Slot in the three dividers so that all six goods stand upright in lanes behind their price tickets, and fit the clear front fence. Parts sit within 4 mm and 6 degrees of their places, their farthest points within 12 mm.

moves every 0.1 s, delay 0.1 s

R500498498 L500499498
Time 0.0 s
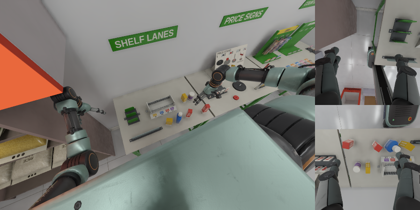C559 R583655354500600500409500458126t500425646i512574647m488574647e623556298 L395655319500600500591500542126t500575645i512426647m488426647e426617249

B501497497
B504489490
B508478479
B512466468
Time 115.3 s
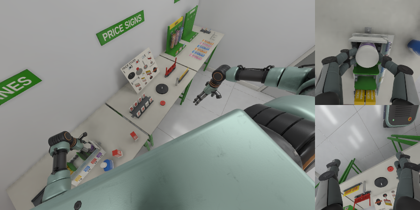C559 R584655354500600500409500458126t500425646i512574647m488574647e623556298 L372701281500600500581500442044t500531645i512470646m488470646e413623215

hold
L500501498t500491498i500507499m500506499
Lt500497500i500502500m500502500
L500500498t500501500i500499500m500499500
Lt500502500i500498500m500498500
L500495498t500503500i500497500m500497500
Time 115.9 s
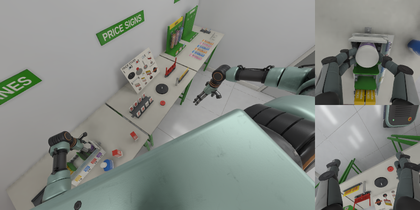C559 R584655354500600500409500458126t500425646i512574647m488574647e623556298 L372700281500600500581500442047t500533645i512468647m488469646e413623215

L500488498t500504500i500496500m500496500
L499480499t500508500i500492500m500492500
L500478499
L500480498
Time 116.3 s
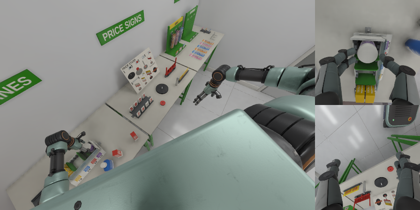C559 R584655354500600500409500458126t500425646i512574647m488574647e623556298 L373694281500600501581500442060t500540645i512462647m488462646e412623212

L500485498
L500492499
hold
hold
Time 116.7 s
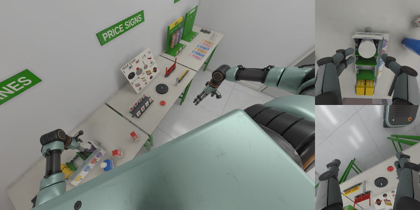C559 R584655354500600500409500458126t500425646i512574647m488574647e623556298 L373690281500600500581500442064t500541645i512460647m488460646e411622211

hold
L500499499
B496498495
B485495482
B470491464
B457488449
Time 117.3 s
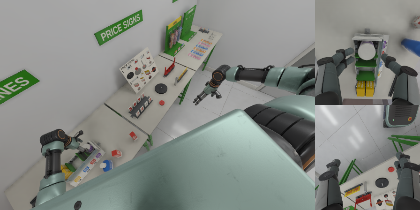C560 R585655353501600499409500458126t500425646i512574647m488574647e628555292 L374691280501600500581499442064t500541645i512460647m488460646e415622209

B450486440
B449485439
B456487448
B468491462
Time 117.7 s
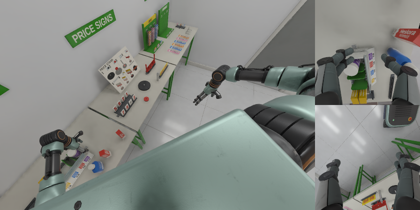C559 R583655354499600500409499458126t500425646i512574647m488574647e624556296 L372689281499600501581501442064t500541645i512460647m488460646e410622212

B485496481
hold
hold
hold
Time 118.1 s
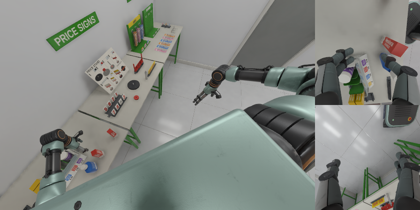C559 R582654355499600500409500458126t500425646i512574647m488574647e621556300 L371689282500600501581501442064t500541645i512460647m488460646e409622214

hold
hold
hold
hold
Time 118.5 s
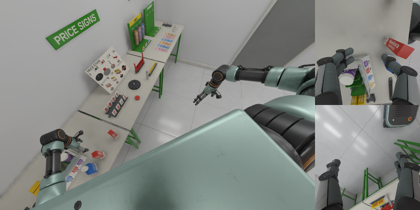C559 R584655354500600500409500458126t500425646i512574647m488574647e623555298 L373690280500600500581500442064t500541645i512460647m488460646e411622210

hold
hold
hold
L504490500t500495500i500505500m500505500
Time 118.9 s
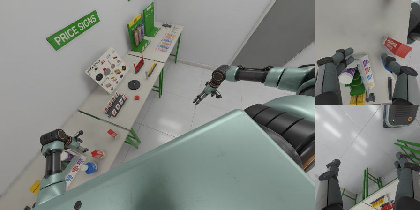C559 R584655354500600500409500458126t500425646i512574647m488574647e623556298 L373690281500600500581500442064t500541645i512460647m488460646e411622211

L510481503
L520478512500499500500t500495500i500505500m500505500
L532480521t500495500i500505500m500505500
L539485528500499500500t500498500i500502500m500502500
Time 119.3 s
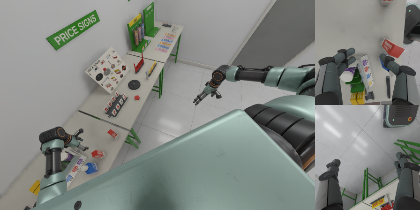C559 R584655354500600500409500458126t500425646i512574647m488574647e623556299 L379683285500600500582500443055t500537645i512464647m488465646e416624215

L543490531t500494499i500505499m500505499
L544496531499499500500t500498500i500501500m500501500
L544501530499498500500t500494499i500504499m500504499
L542508528t500501501i500500501m500500501
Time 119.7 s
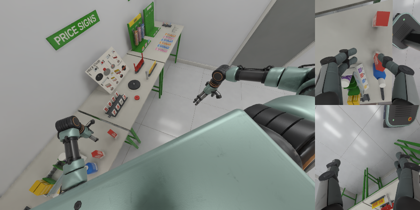C559 R584655354500600500409500458126t500425646i512574647m488574647e623556298 L396680298500600500583500444047t500532645i512468646m488468646e432627227

L537514525
L524518516
L512517507501499500500t500501500
L503511501
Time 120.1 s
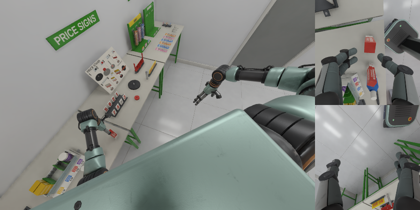C559 R583655354500600500409500458126t500425646i512574647m488574647e622555298 L410686307500600499583500445048t500533646i512468647m488468647e441626234

hold
hold
L500499499
L501500499
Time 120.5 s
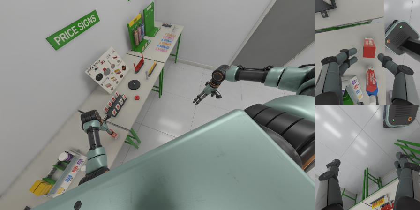C559 R584655354500600500409500458126t500425646i512574647m488574647e623555298 L410688307500600500584500445048t500533646i512468647m488468647e442626234

L502505498500501500500
L502510497t500496500i500505500m500505500
L501516497500501500500t500495500i500506500
L500519498t500495500m500505500
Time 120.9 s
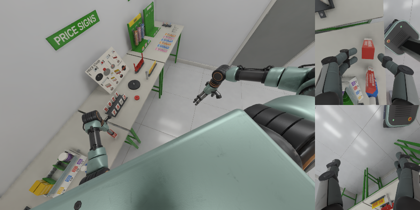C559 R584655354500600500409500458126t500425646i512574647m488574647e623556298 L411691307500600500583500445044t500532646i512470647m488470647e442626234

L500518498t500495500i500506500m500506500
L500513499t500495500i500506500m500506500
L500507499t500495500i500506500m500506500
Lt500495500i500506500m500506500
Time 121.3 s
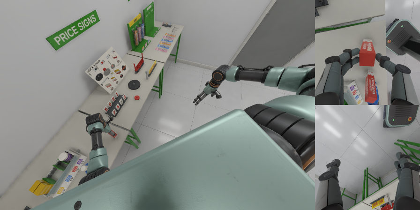C559 R584655354500600500409500458126t500425646i512574647m488574647e623556298 L411698307500600500583500444032t500525646i512476647m488476647e441626234

Lt500499499i500502499m500501499
L499498498t500495498i500504498m500503498
L498490498500501499500t500492497i500506498m500505498
L496480496501502499500t500490497i500507498m500507498
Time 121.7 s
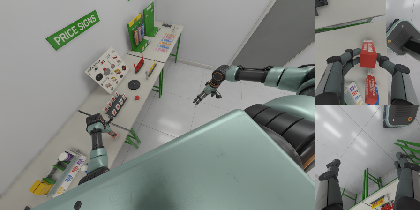C559 R584655354500600500409500458126t500425646i512574647m488574647e623556298 L411697307500600500583500444029t500524645i512478647m488478646e441626234

L488471490501506500500
L478467481500511500500
L469468474500515500500
L464471471500518500500
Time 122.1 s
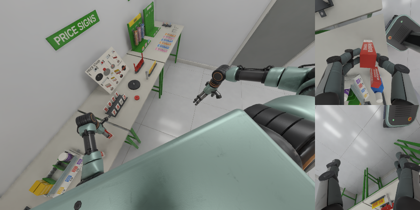C559 R583655354500600500409500458126t500425646i512574647m488574647e622555298 L403684300500600501574500433028t500524645i512478647m488478646e435627227

L461475470499519500500
L461478470499519500500
L462481470500519500500
L462482470500519500500
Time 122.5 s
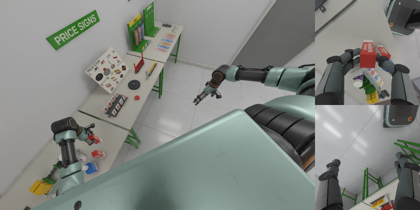C559 R584655354500600500409500458126t500425646i512574647m488574647e623556298 L387675288500600500552500415028t500524645i512478647m488478646e419625215

L462484470500518500500
L461485470500519500500
L461487471500519499500
L461488472500518499500
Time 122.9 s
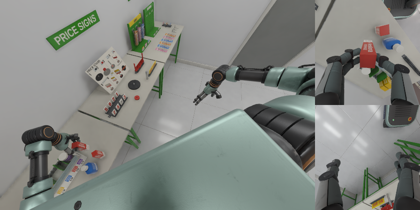C559 R584655354500600500409500458126t500425646i512574647m488574647e623556298 L371669276500600500526500404028t500524645i512478647m488478646e402617203

L460489472500518500500
L461490473500519500500
L460492473500519500500
L460494474500519500500
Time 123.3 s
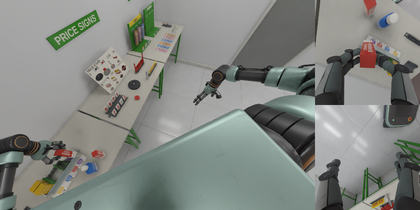C559 R584655354500600500409500458126t500425646i512574647m488574647e623556298 L354665265501600500499500400028t500524645i512478647m488478646e388604193

L459498476500519501500
L459502479500518501500
L458508483500517500500
L463514489500515500500
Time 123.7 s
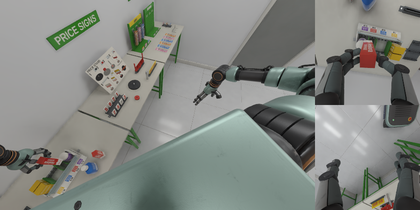C559 R584655354500600500409500458126t500425646i512574647m488574647e623556298 L336666257501600500473500404028t500524645i512478647m488478646e383597193

L473517496500510501500
L484516501500505501500
L494510502
hold
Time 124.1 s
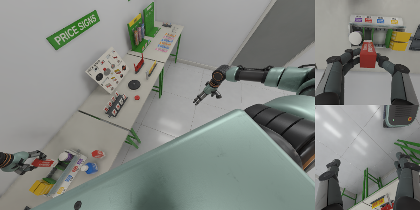C559 R584655354500600500409500458126t500425646i512574647m488574647e623556298 L328673256501600500464500407028t500524645i512478647m488478646e384600200

hold
hold
hold
hold
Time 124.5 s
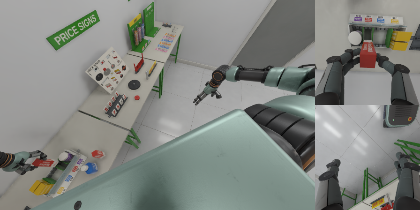C559 R584655354500600500409500458126t500425646i512574647m488574647e623556298 L328673256500600500464500407028t500524645i512478647m488478646e384600200

hold
L501498500
hold
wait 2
L502504498
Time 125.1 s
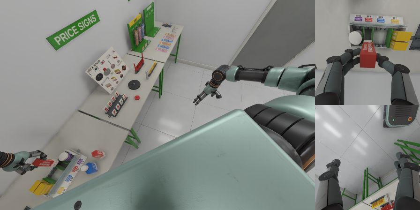C559 R584655354500600500409500458126t500425646i512574647m488574647e623556298 L328673256500600500464500407028t500524645i512478647m488478646e384600200

L503510498
L503512498
L501512499
L501517500
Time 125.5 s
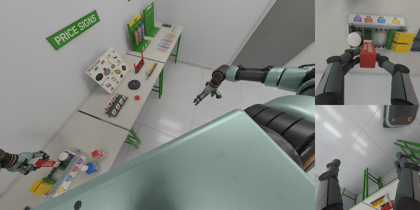C559 R584655354500600500409500458126t500425646i512574647m488574647e623556298 L329678256500600500464500407028t500524645i512478647m488478646e385602202

L501522499
L501525499
L500522499
L501518500
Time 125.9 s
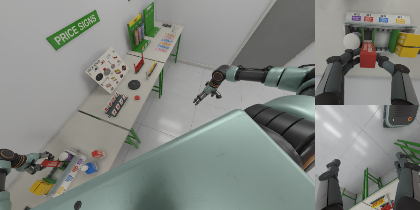C559 R584655354500600500409500458126t500425646i512574647m488574647e623556298 L329688256500600500464500407028t500524645i512478647m488478646e388606207

L500513499
L500506499
L500501499
hold
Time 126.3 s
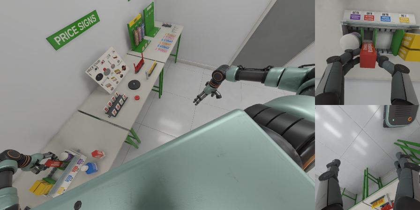C559 R584655354500600500409500458126t500425646i512574647m488574647e623556298 L329691256500600500464500407028t500524645i512478647m488478646e388606210

hold
L500500499t500494498i500505498m500504499
L500499499t500498500i500502500m500502500
Lt500501500i500499500m500499500
L500498499t500502500i500498500m500498500
L500490499t500503500i500496500m500496500
L501480499t500499500i500500499m500500499
